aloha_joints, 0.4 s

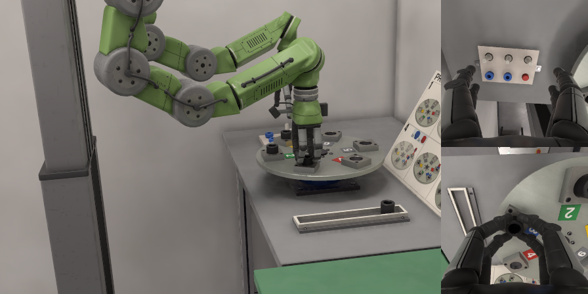R joints -16 -14 58 64 126 141 52, 468 -83 115, -1 0 -100, -1 100 0, 6, tips 19 -10 147, 18 12 147, -18 11 146, -18 -11 146. L joints 18 2 48 60 125 142 -160, 518 340 129, 0 0 -100, 6 -100 0, 126, tips 18 74 147, 18 -74 147, -18 -74 147, -18 74 147. Torso joints 824. Base. Camera 111 -1532 645, 9 94 -31, 99 -12 -6
[0.315, 0.039, 0.837, 1.040, 2.180, 2.470, -2.790, 1.00, 0.018, 0.074, 0.147, 0.018, -0.074, 0.147, -0.018, -0.074, 0.147, -0.018, 0.074, 0.147, -0.287, -0.242, 1.020, 1.125, 2.194, 2.453, 0.900, 0.05, 0.019, -0.010, 0.147, 0.018, 0.012, 0.147, -0.018, 0.011, 0.146, -0.018, -0.011, 0.146, 0.824, 0.000, 0.000, 0.000]

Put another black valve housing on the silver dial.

[0.315, 0.040, 0.836, 1.040, 2.180, 2.470, -2.790, 1.00, 0.018, 0.074, 0.147, 0.018, -0.074, 0.147, -0.018, -0.074, 0.147, -0.018, 0.074, 0.147, -0.288, -0.241, 1.015, 1.128, 2.198, 2.448, 0.905, 0.07, 0.019, -0.012, 0.146, 0.018, 0.014, 0.147, -0.018, 0.013, 0.146, -0.018, -0.014, 0.146, 0.824, 0.000, 0.000, 0.000]
